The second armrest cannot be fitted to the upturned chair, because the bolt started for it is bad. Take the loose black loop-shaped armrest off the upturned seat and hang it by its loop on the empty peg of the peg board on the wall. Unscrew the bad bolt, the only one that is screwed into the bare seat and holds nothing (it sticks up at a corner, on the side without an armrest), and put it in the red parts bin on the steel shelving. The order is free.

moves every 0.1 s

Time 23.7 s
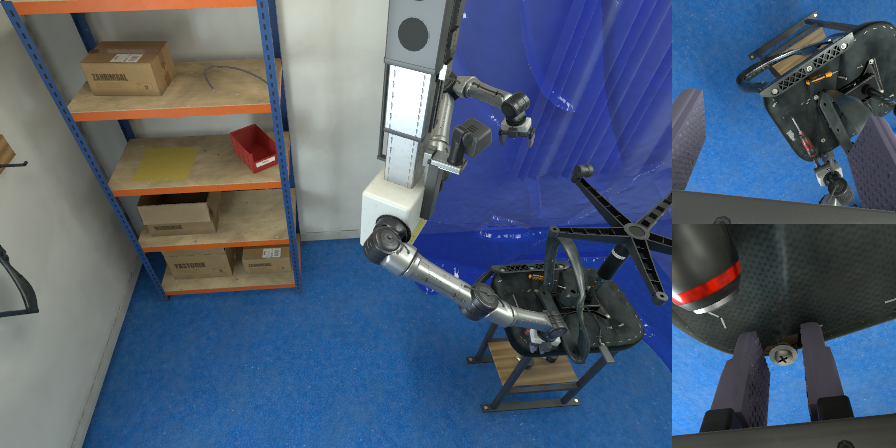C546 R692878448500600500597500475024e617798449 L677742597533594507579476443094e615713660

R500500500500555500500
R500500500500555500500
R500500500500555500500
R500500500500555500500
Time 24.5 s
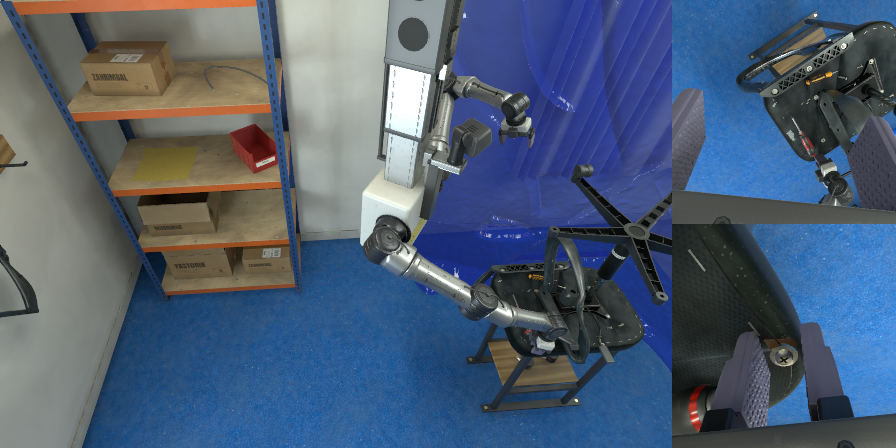C546 R692877448500600500475500403024e617798449 L677742597533594507579476443094e615713660

R499500500500555500500
R500500500500555500500
R501500501500555500500
R500500501500555500500
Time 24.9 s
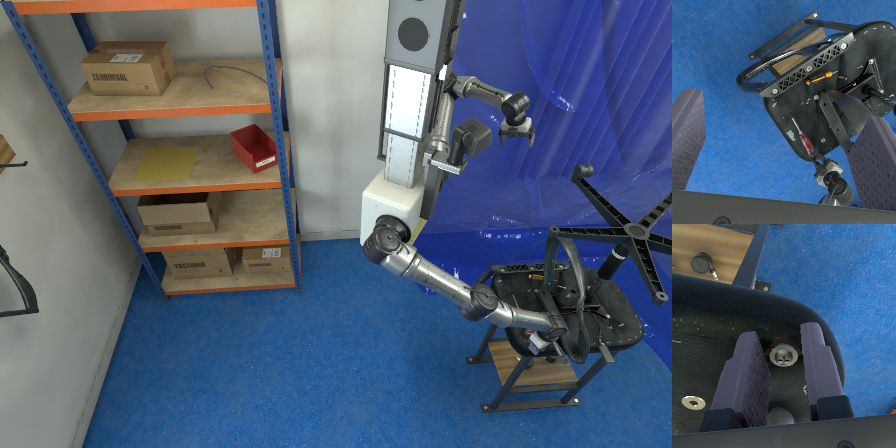C546 R692877448500600500412500453024e617798449 L677742597533594507579476443094e615713660

R500500500500555500500
R500500499500555500500
R500500500500555500500
R500500501500555500500
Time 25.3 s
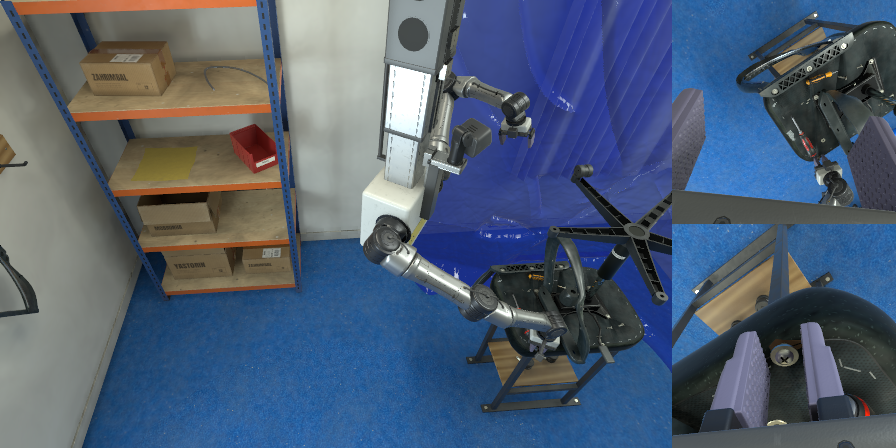C546 R692877448500600500410500544024e617798449 L677742597533594507579476443094e615713660

R499500500500555500489
R499500500500555500500
R500500500500548500500
R500500500500509500500
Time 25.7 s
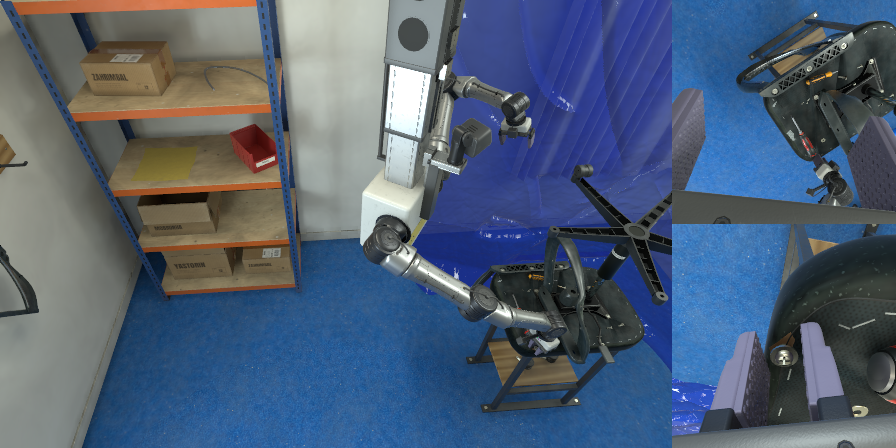C546 R692878448500600500459500591022e617799448 L677742597533594507579476443094e615713660

R500500500500467500500
R500500500500449500500
R500500500500445500500
R500500501500445501495
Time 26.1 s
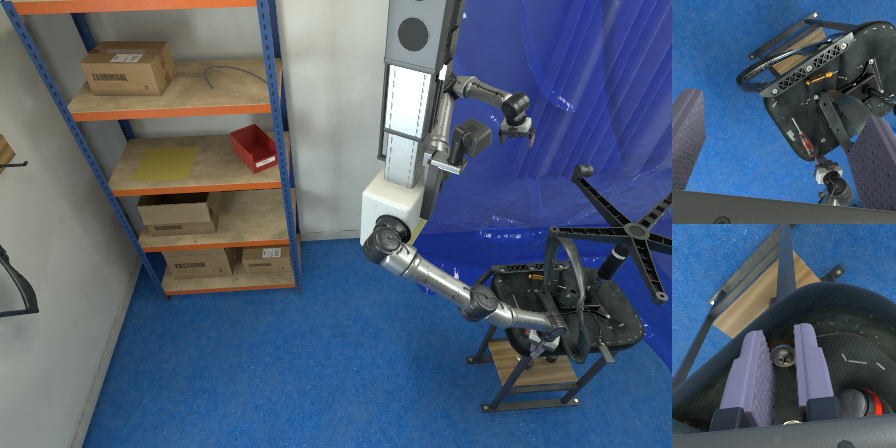C546 R692878448500600500408500539016e617798448 L677742597533594507579476443094e615713660

R500500501500445501500
R500500501500445500500
R500500500500445500500
R500500499500445500500
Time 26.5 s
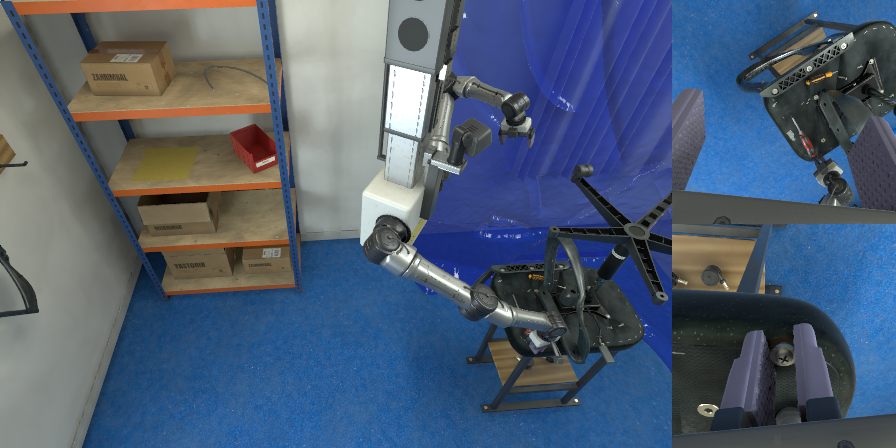C546 R692877449500600500405500468016e617798449 L677742597533594507579476443094e615713660

R500500500500445500500
R499500500500445500500
R499500500500445500500
R500500500500445500500
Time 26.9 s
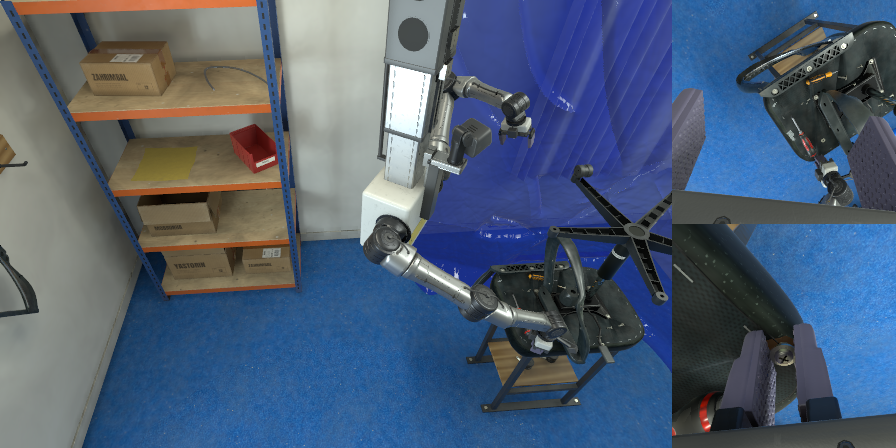C546 R692877449500600500460500408016e617798448 L677742597533594507579476443094e615713660

R500500500500445500500
R500500500500445500500
R500500500500445500507
R500500500500445500506
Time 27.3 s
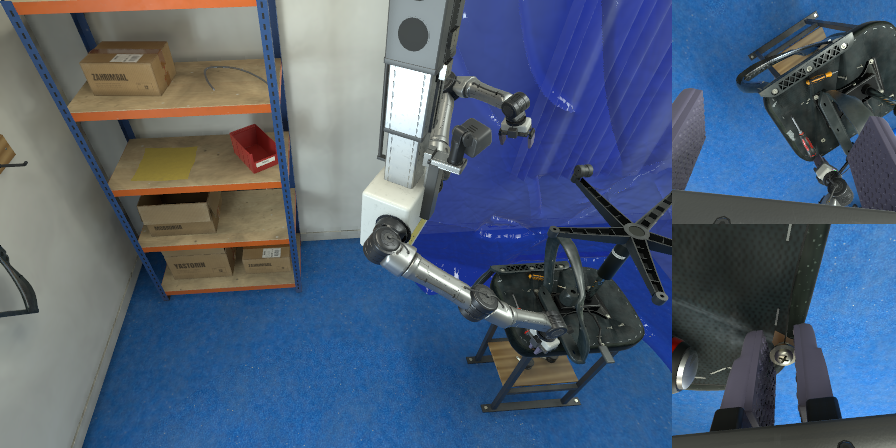C546 R692877448500600500550500413016e617798448 L677742597533594507579476443094e615713660

R500500500500445500500
R500500500500444500500
R500500500500445500500
R500500500500445500500
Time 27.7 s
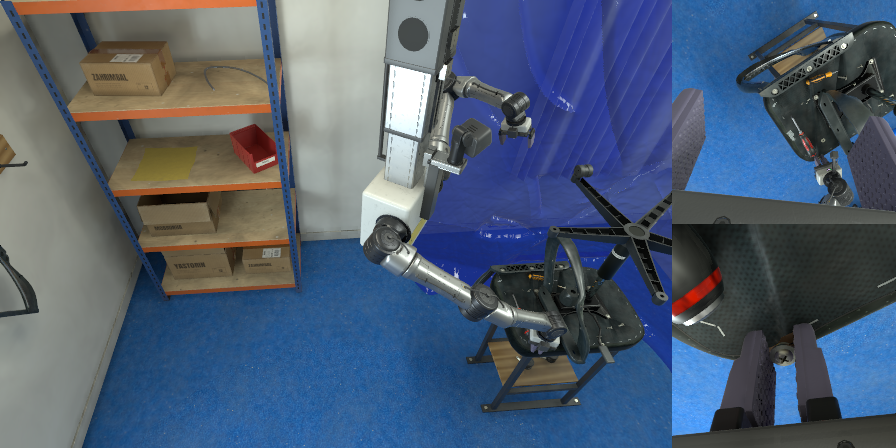C546 R692877448500600500598500479016e617798448 L677742597533594507579476443094e615713660

R500500500500445500500
R500500500499445500500
R500500500500445500500
R500500500500445500500
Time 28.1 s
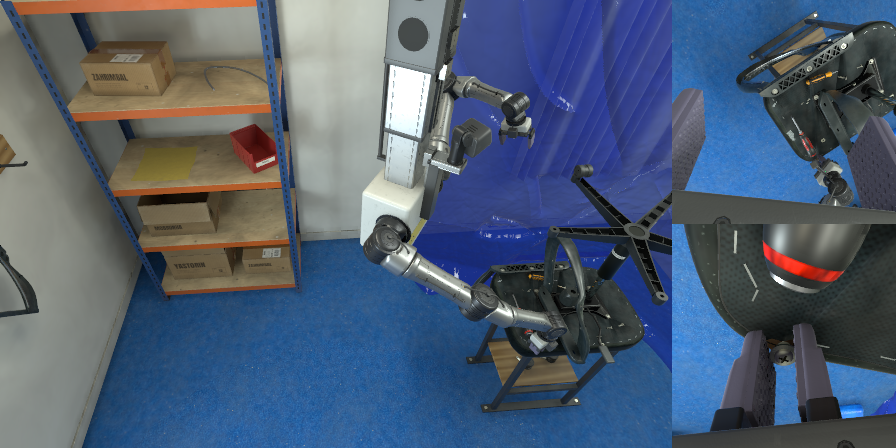C546 R692877448500600500587500549016e617798449 L677742597533594507579476443094e615713660

R499500500500445500510
R499500500500445500508
R500500500500449500500
R500500500500468500500
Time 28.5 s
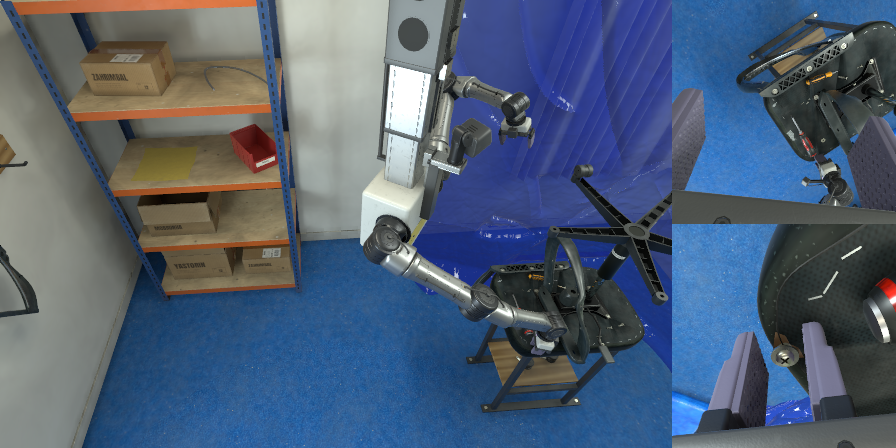C546 R692877448500600500519500598026e617798448 L677742597533594507579476443094e615713660

R500500500500488500500
hold
hold
hold
hold
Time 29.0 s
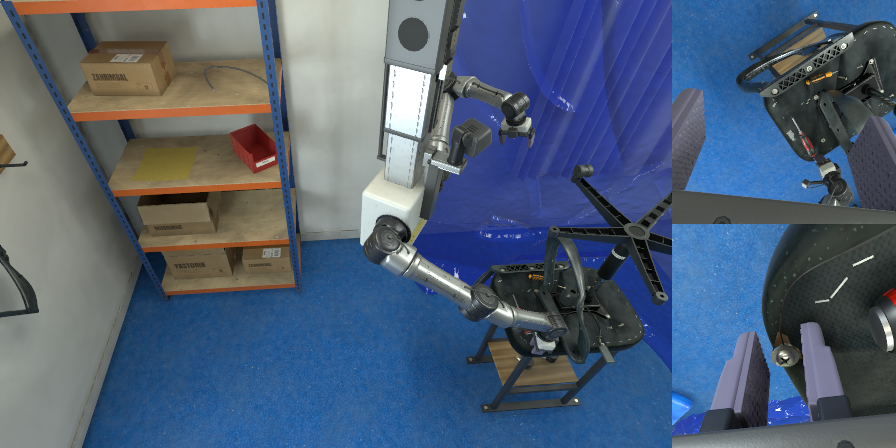C546 R692877448500600500514500599024e617798448 L677742597533594507579476443094e615713660

R500500500500523500500
R500500500500547500500
R500500500500555500500
R500500500500554500500
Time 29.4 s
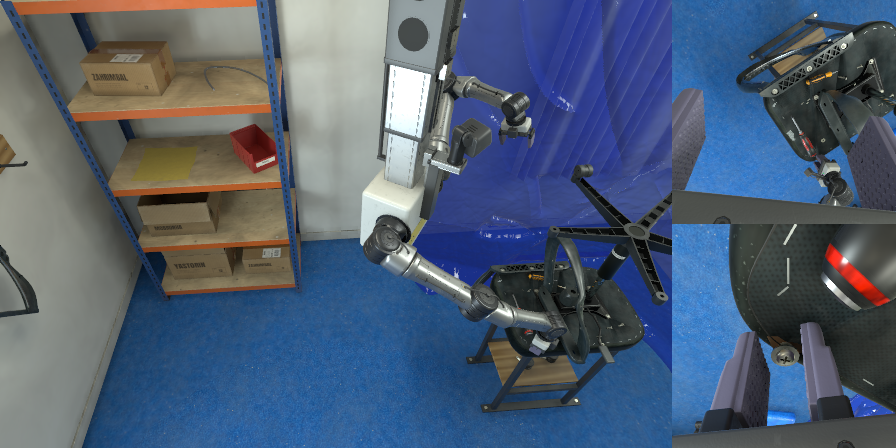C546 R692877448500600500571500570024e617798448 L677742597533594507579476443094e615713660

R500500500500554500500
R500500500500555500500
R500500500500556500500
R500500501500555500500
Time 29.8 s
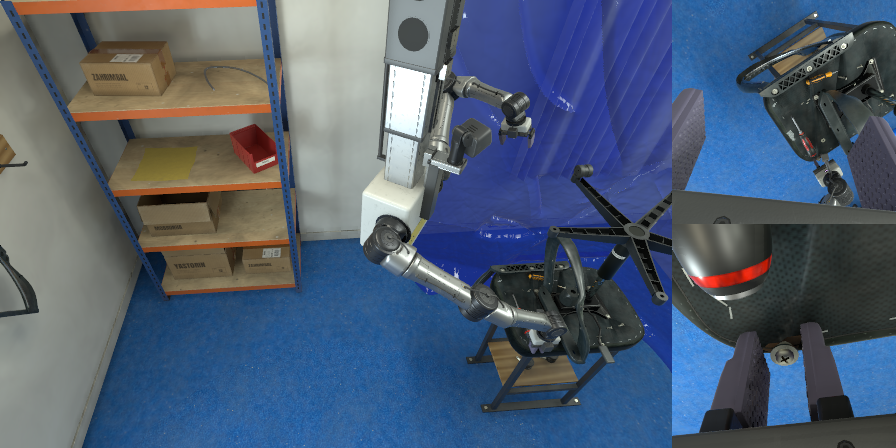C546 R692877448500600500600500505024e617798448 L677742597533594507579476443094e615713660

R500500501500555500500
R500500500500555500500
R500500500500555500500
R500500500500555500500
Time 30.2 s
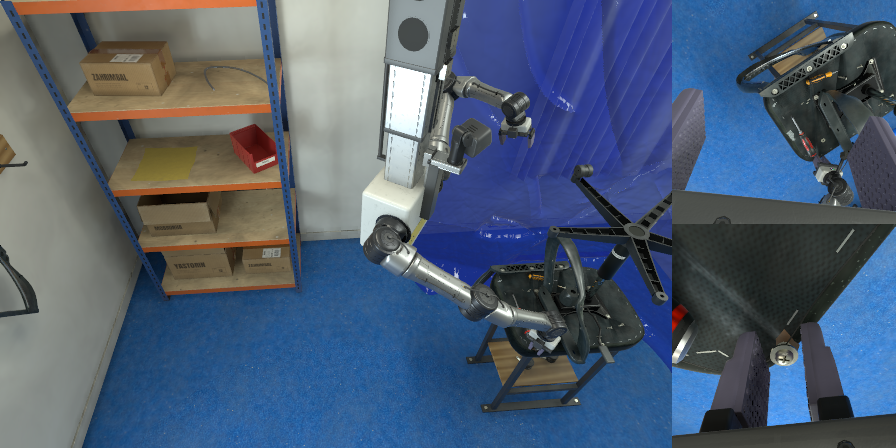C546 R692877449500600500563500422024e617798449 L677742597533594507579476443094e615713660

R500501500500555500500
R500501500500554500500
R499500500500554500500
R499500500500555500500
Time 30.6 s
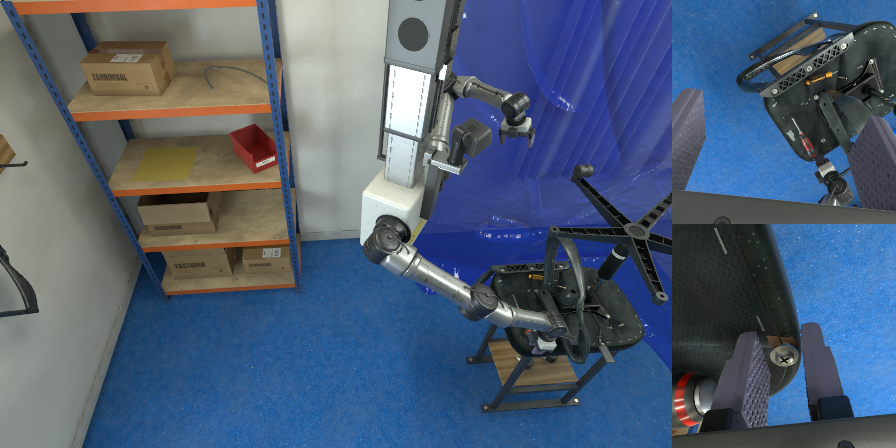C546 R692878448500600500486500401024e617798449 L677742597533594507579476443094e615713660

R500500500500555500500
R500500500500555500500
R500500500500555500500
R500500500500555500500
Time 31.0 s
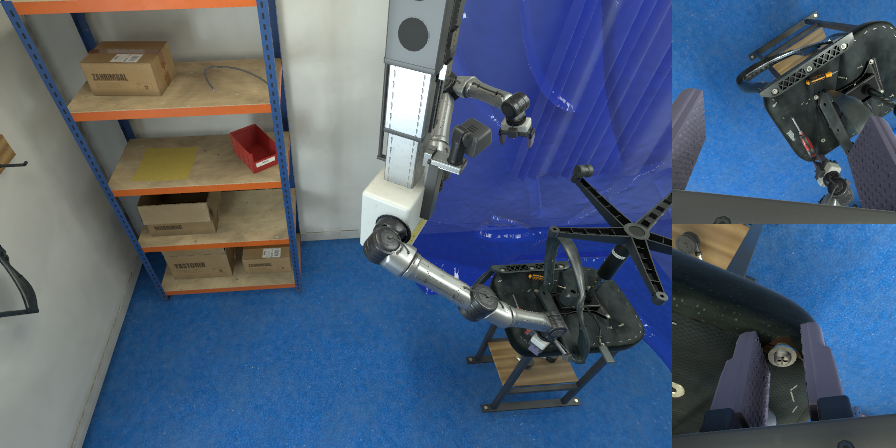C546 R692878448500600500417500444024e617798449 L677742597533594507579476443094e615713660

R500500500500555500500
R500500501500555500500
R500500500500555500500
R500500500500555500500
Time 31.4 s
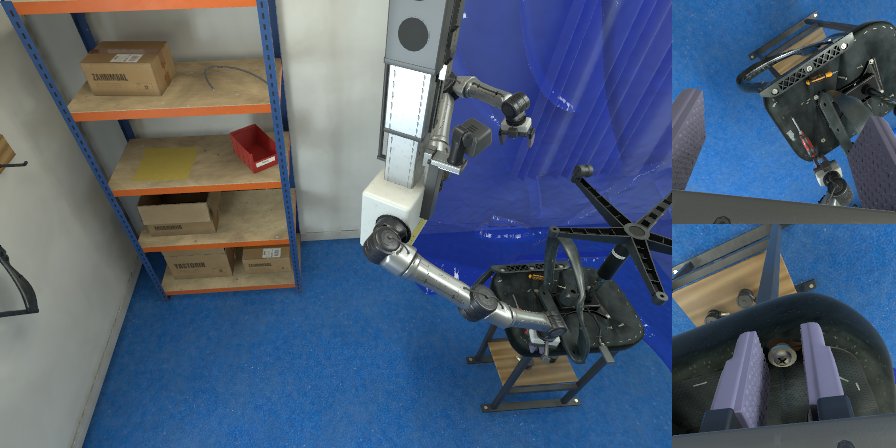C546 R692878449500600500403500524024e617799449 L677742597533594507579476443094e615713660

R500500500500555500500
R500500500500555500489
R500500500500555500500
R500500500500547500500
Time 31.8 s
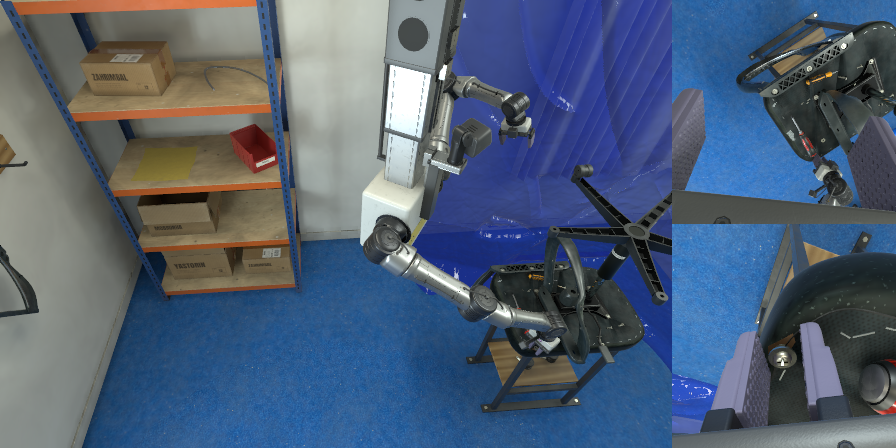C546 R692878449500600500451500587019e616799448 L677742597533594507579476443094e615713660

R500500500500508500500
R500500501500467500500
R500500501500449500500
R500500501500445500495
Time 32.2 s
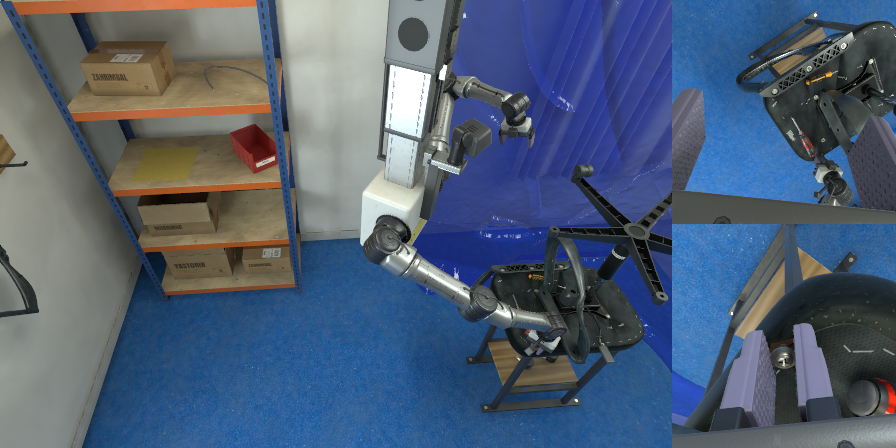C546 R692878448500600500418500557016e616799448 L677742597533594507579476443094e615713660

R499500501500445500500
R499500501500445500500
R499500500500445501500
R499500500500445500500
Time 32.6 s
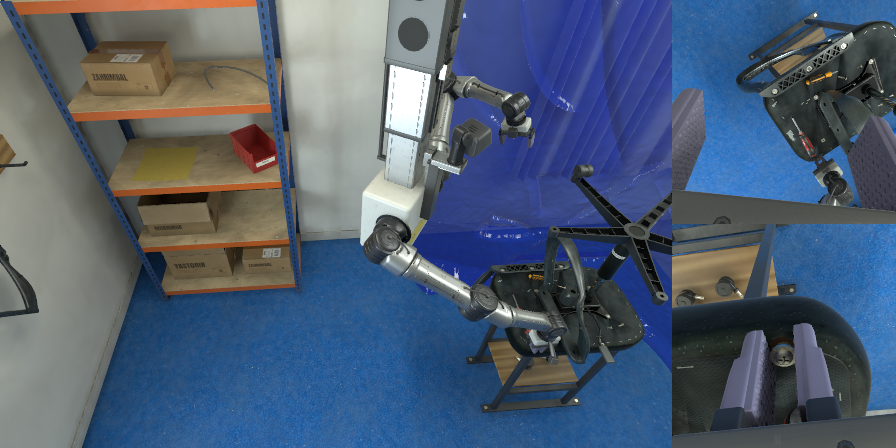C546 R692878449500600500403500477016e617799449 L677741597533594507579476443094e615713660

R499500500500445500500
R499500499500445500500
R500500499500445500500
R500500499499445500500
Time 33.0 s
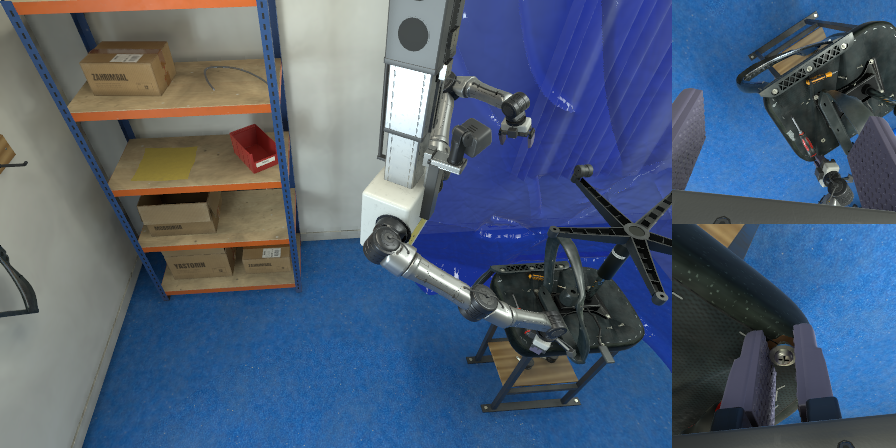C546 R692878449500600500452500412016e617798449 L677742597533594507579476443094e615713660

R500500500499445500500
R500500500500445500500
R500500500501445500500
R500500500500445500500
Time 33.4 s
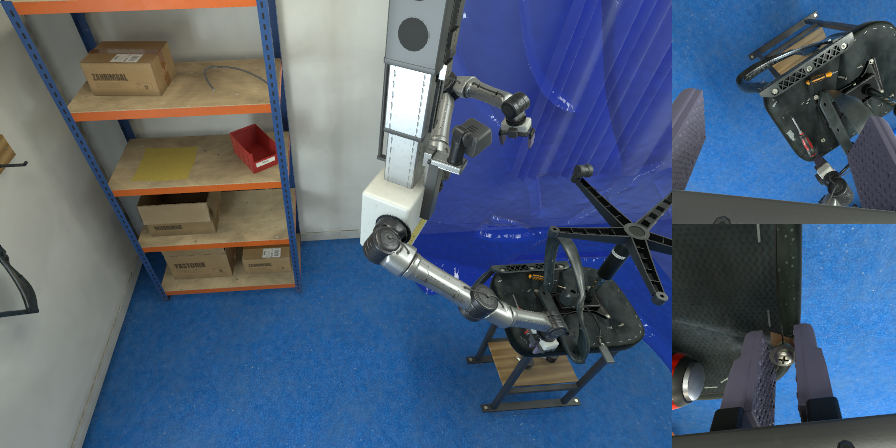C546 R692877448500600500532500405016e617798449 L677742597533594507579476443094e615713660

R500500500500445500500
R500500500500445500507
R500500501500445500500
R500500501500445500506
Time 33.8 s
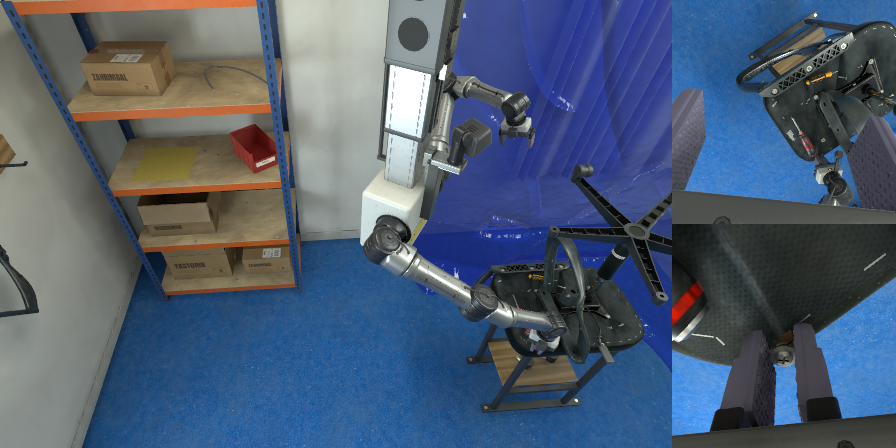C546 R692877448500600500587500451016e617798448 L677742597533594507579476443094e615713660

R499500501500445500500
R499501501500445500500
R499501500500445501500
R499500500500445501500
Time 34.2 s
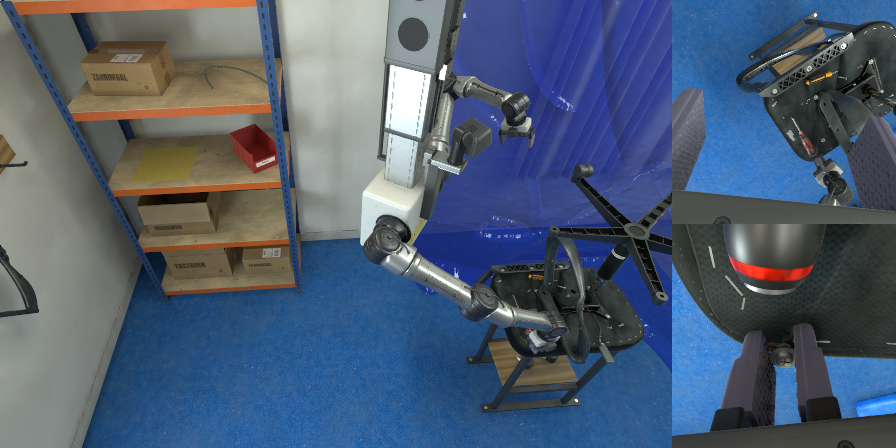C546 R692877449500600500591500541016e617798449 L677742597533594507579476443094e615713660

R499500500500445500500
R500500499500445500510
R500500499500445500508
R500500500500448500500
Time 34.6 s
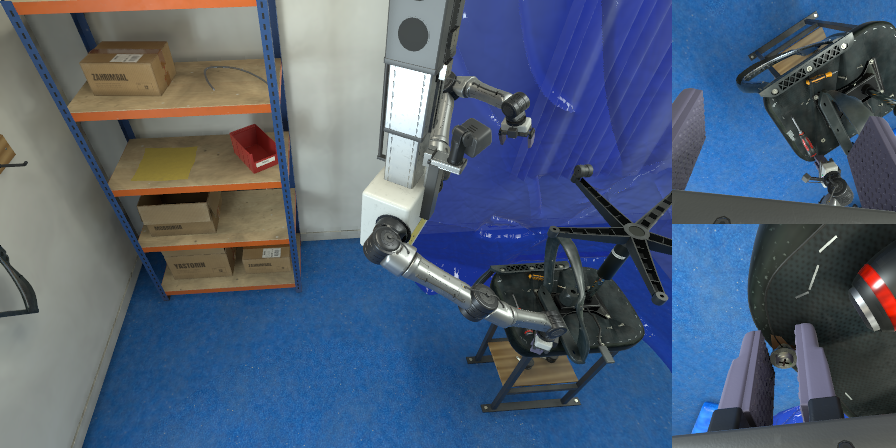C546 R692878449500600500532500595022e617798448 L677742597533594507579476443094e615713660

R500500500500468500500
R500500500500489500500
hold
hold
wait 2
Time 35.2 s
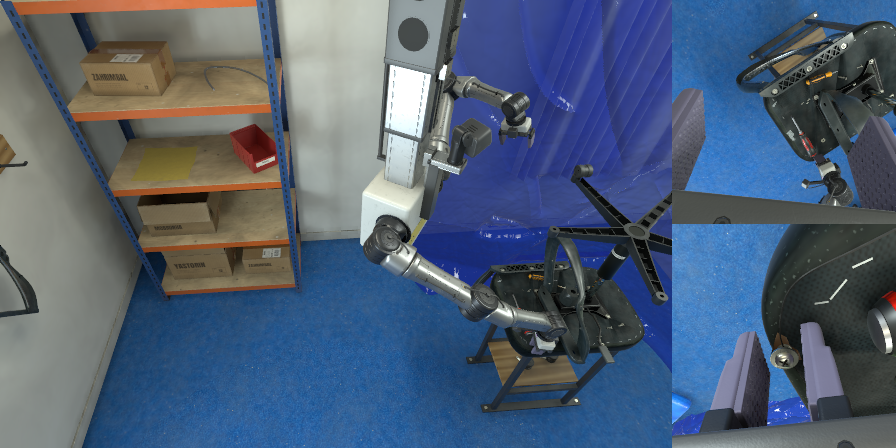C546 R692878449500600500513500599024e617798448 L677742597533594507579476443094e615713660

R500500500500523500500
R500500500500546500500
R500500500500554500500
R500500500500555500500
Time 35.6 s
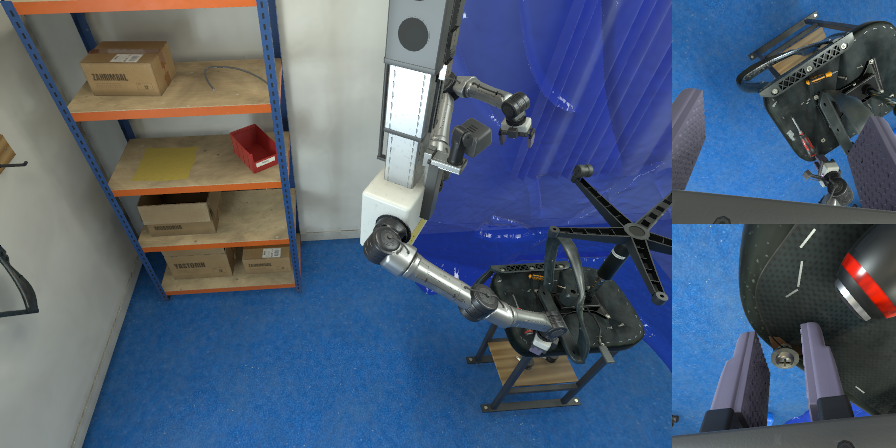C546 R692878449500600500563500578024e617798448 L677742597533594507579476443094e615713660

R500500500500555500500
R500500500500555500500
R500500500500555500500
R500500500500555500500
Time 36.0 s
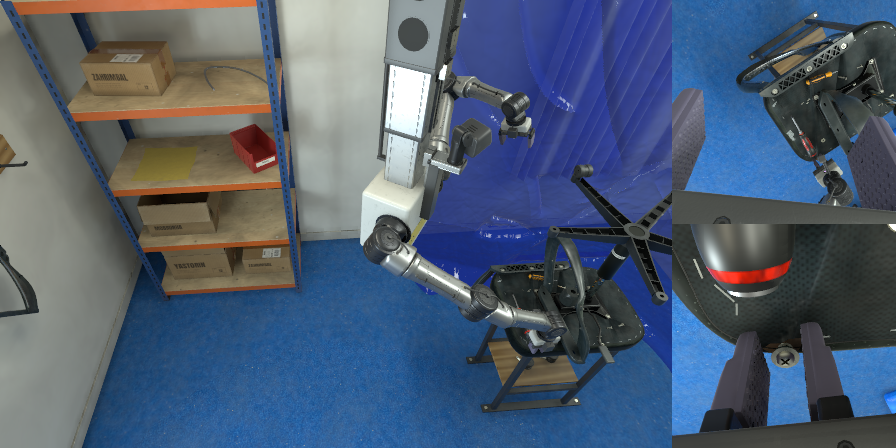C546 R692878449500600500600500506024e617798448 L677742597533594507579476443094e615713660

R500500500500555500500
R500500500500555500500
R500500500500555500500
R500500500500555500500
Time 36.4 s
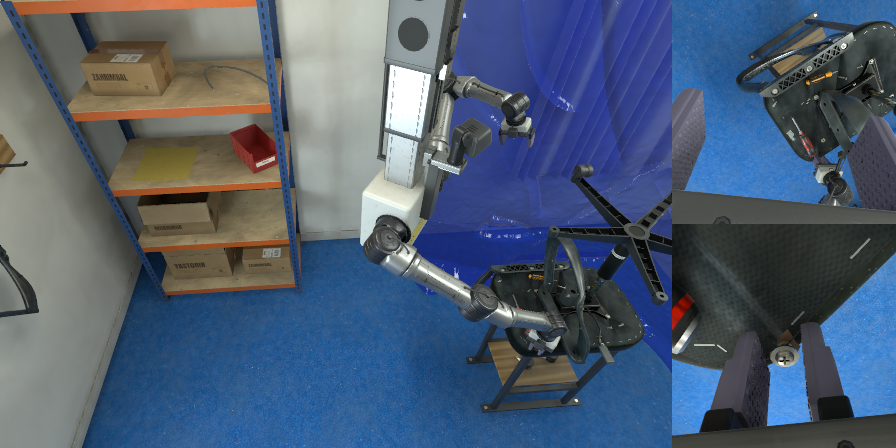C546 R692877448500600500571500430024e617798448 L677742597533594507579476443094e615713660

R500500500500555500500
R500500500500555500500
R500500500500554500500
R500500500500555500500
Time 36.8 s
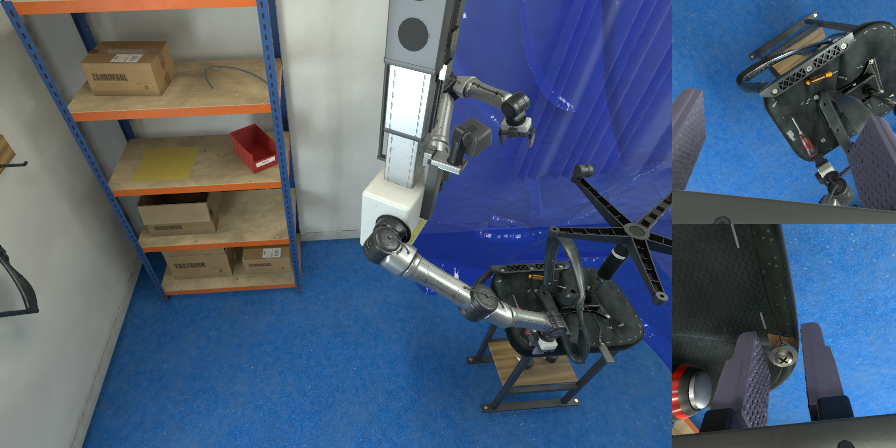C546 R692877448500600500507500400024e617798448 L677742597533594507579476443094e615713660

R500500500500555500500
R500500501500555500500
R499500501500555500500
R499500500500555500500
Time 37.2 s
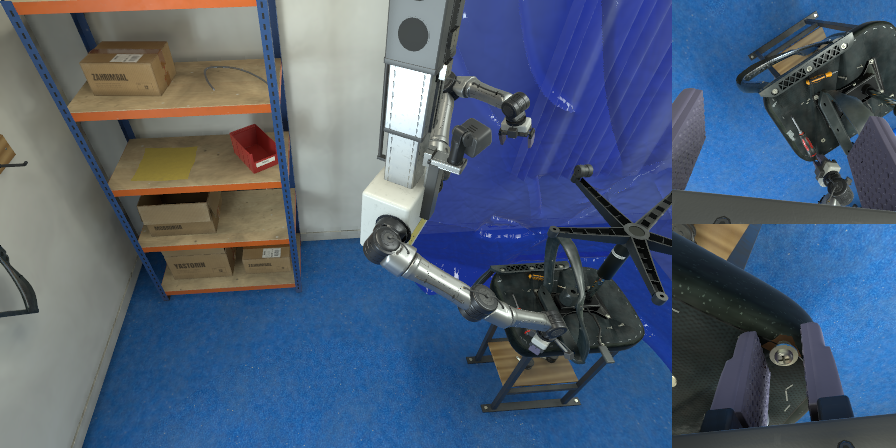C546 R692877449500600500431500428024e617798448 L677742597533594507579476443094e615713660

R500501499500555500500
R500500500500555500500
R500500501500555500500
R500500499500554500500
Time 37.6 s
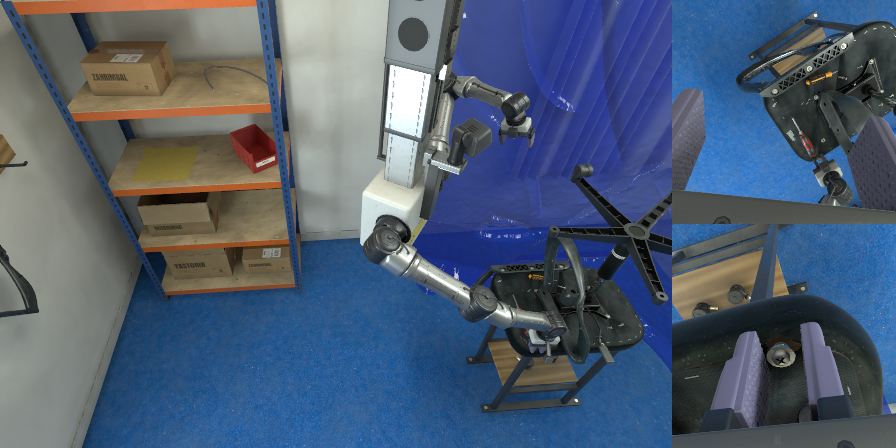C546 R691878449500600500401500513024e616799448 L677742597533594507579476443094e615713660

R500500500500555500500
R500500500500555500489
R500500500500555500500e502497501
R500500500500547500500
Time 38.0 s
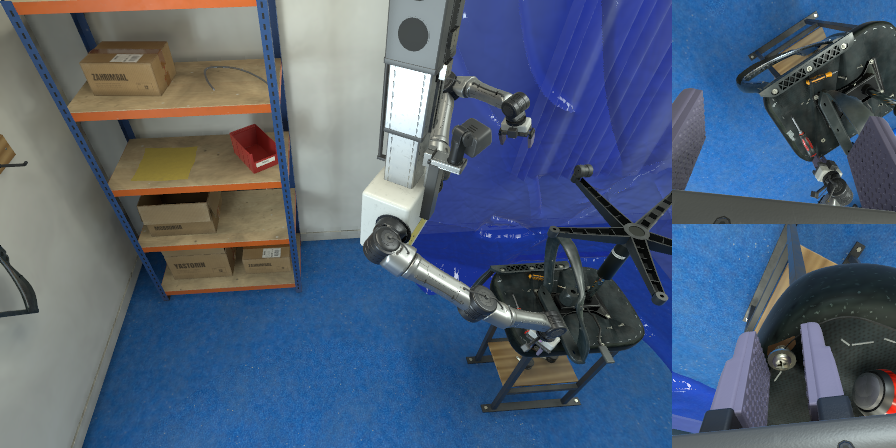C546 R691878449500600500434500575024e617798448 L677742597533594507579476443094e616713660

R501499500500509500500
R500500500500468500500
R499500500500449500500
R499500501500445500500
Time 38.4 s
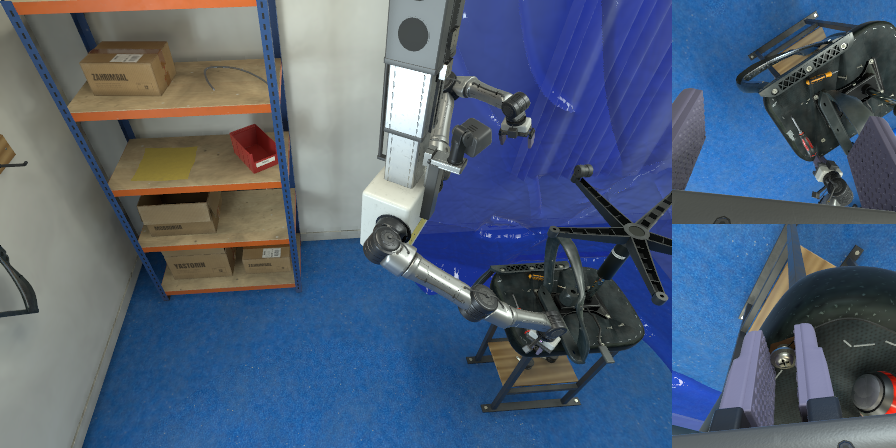C546 R692877448500600500424500564017e617798448 L677742597533594507579476443094e616713660

R499500501500444500495
R499500502500444500500
R499500501500445501500
R499501500500445501500
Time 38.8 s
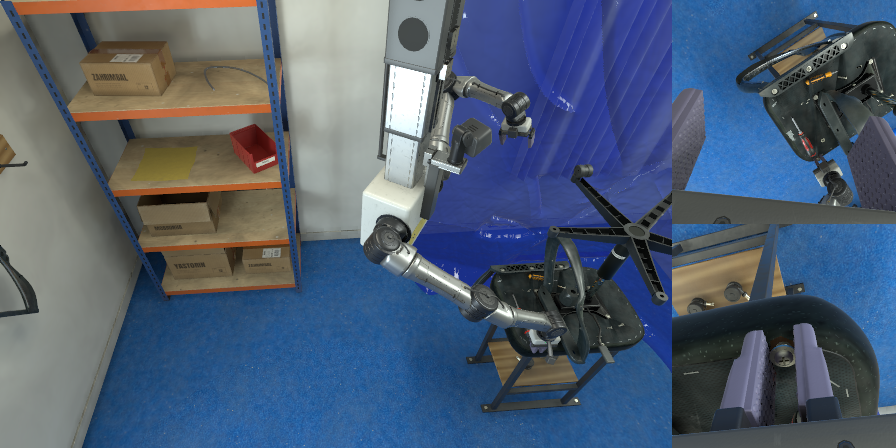C546 R692877449500600500400500497016e617798448 L677741597533594507579476443094e616713660

R499501500500445500500
R499501500500445500500
R499500500500445500500
R499500500500445500500
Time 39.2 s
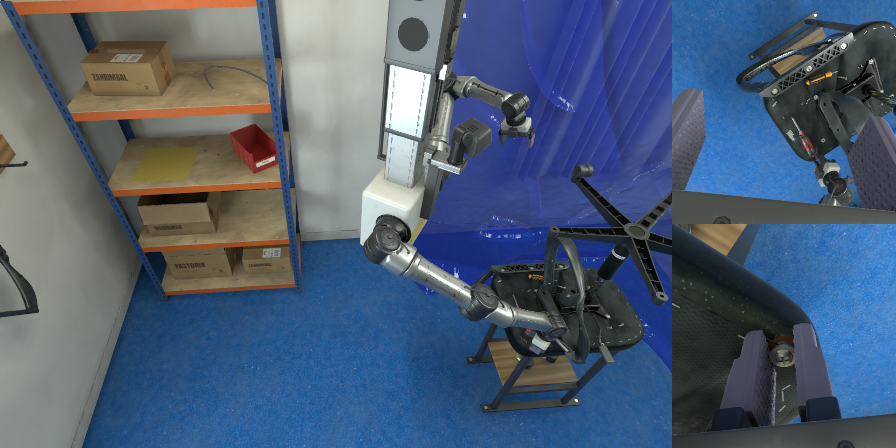C546 R691877449500600500443500417016e617798449 L677742597533594507579476443094e616713660

R500500499500445500500
R500500500500445500500
R500500500500445500500
R500500500500445500500
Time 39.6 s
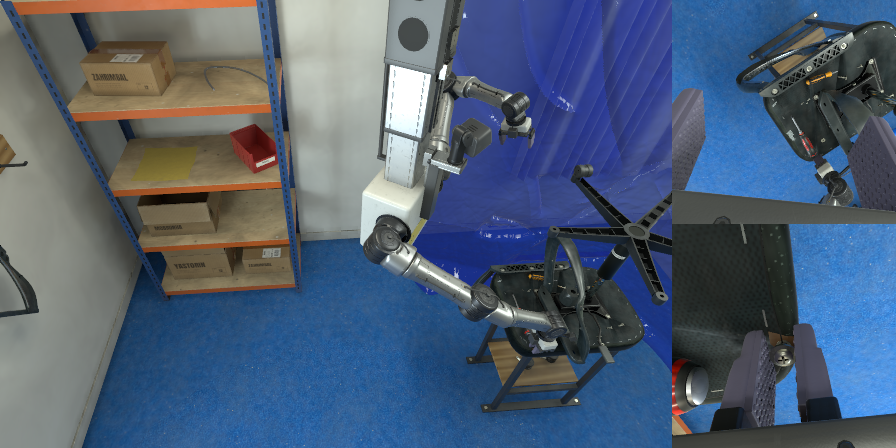C546 R691877448499600500523500403016e617798449 L677742597533594507579476443094e616713660

R500500501500445499500
R500500501500444500507
R500500501500445500506
R500500501500445500500
